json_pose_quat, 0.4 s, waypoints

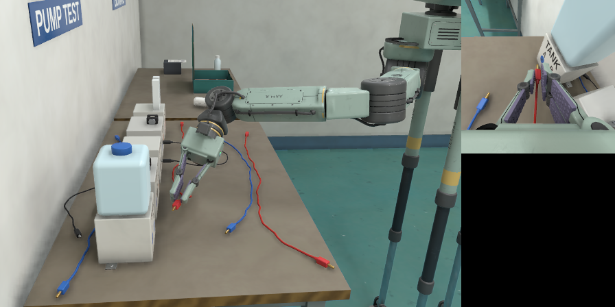R 813 440 94, 31 75 -58, 95 -20 25, 11. Base. Camera 700 1271 512, 1 -93 -36, -100 -2 2
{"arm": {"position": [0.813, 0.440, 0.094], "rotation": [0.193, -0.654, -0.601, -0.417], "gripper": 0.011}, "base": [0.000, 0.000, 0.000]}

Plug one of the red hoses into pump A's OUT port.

{"arm": {"position": [0.812, 0.379, 0.094], "rotation": [0.135, -0.781, -0.430, -0.432], "gripper": 0.000}}
